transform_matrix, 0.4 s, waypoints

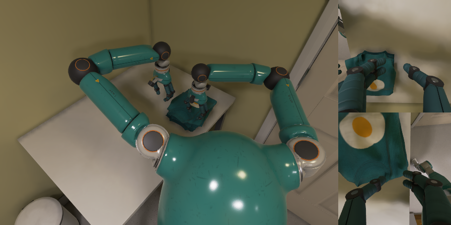R 384 90 898, 0 0 -100, -57 -82 0, 36, tips 0 -27 145, 12 26 146, -12 26 146. L 434 248 950, 1 0 -100, 57 82 1, 37, tips 0 28 146, 12 -27 147, -12 -27 147. Base. Camera -286 139 1646, 66 7 -75, 11 -99 1
right matrix: 0.821 -0.570 0.001 0.384 -0.570 -0.821 -0.004 0.090 0.003 0.003 -1.000 0.898; gripper: 0.036; thumb: 0.000 -0.027 0.145; index: 0.012 0.026 0.146; middle: -0.012 0.026 0.146
left matrix: -0.824 0.567 0.007 0.434 0.567 0.824 0.002 0.248 -0.005 0.006 -1.000 0.950; gripper: 0.037; thumb: 0.000 0.028 0.146; index: 0.012 -0.027 0.147; middle: -0.012 -0.027 0.147
base: 0.000 0.000 0.000

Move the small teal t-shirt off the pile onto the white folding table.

right matrix: 0.835 -0.550 0.000 0.383 -0.550 -0.835 -0.004 0.089 0.002 0.003 -1.000 0.896; thumb: 0.000 -0.027 0.146
left matrix: -0.840 0.543 0.008 0.433 0.543 0.840 0.002 0.249 -0.005 0.006 -1.000 0.951; gripper: 0.038; thumb: 0.000 0.029 0.146
